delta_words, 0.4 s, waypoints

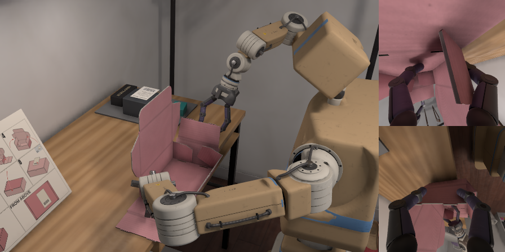R 98 767 1371, -36 92 -16, 71 16 -68, 63, tips 0 -40 146, 0 39 147. L -86 873 1144, -9 60 79, -98 -18 3, 76, tips 0 47 146, 0 -45 145. Base. Camera 897, 2 49 87, 100 -3 0

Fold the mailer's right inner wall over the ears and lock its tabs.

R left 24 up 7 near 65 tipnear 8 ccw 17 tipright 3 close 2t500500500i500498499 L left 1 down 10 near 2 tipnear 1 tipleft 1 close 1t500498500i500500501 B500500500
